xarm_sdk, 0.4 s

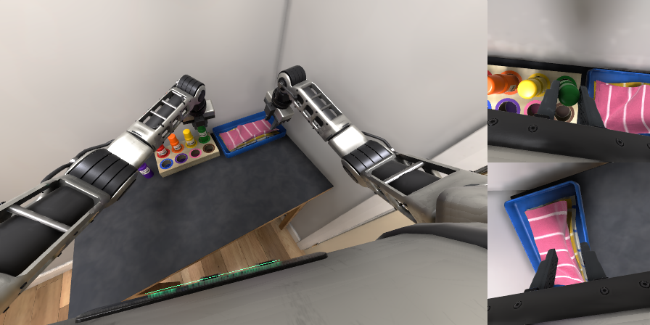R 580 -223 875, 28 7 -96, -93 -24 -29, 36. L 625 51 873, 39 6 -92, 14 -99 -1, 28. Base. Head -12 55. Camera 111 -15 1314, 56 -12 -82, -21 -98 0
right.set_servo_cartesian([580.3, -223.2, 874.7, -163.1, -0.3, -75.6])
right.set_gripper_position(281)
left.set_servo_cartesian([625.2, 51.4, 872.9, -179.6, -23.1, 7.9])
left.set_gripper_position(219)
base.move(0.0, 0.0, 0.0)
head.move(-11.9, 55.0)

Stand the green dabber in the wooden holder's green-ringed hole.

left.set_servo_cartesian([625.2, 51.2, 862.9, -179.6, -23.1, 7.9])
left.set_gripper_position(181)
head.move(-12.0, 55.0)
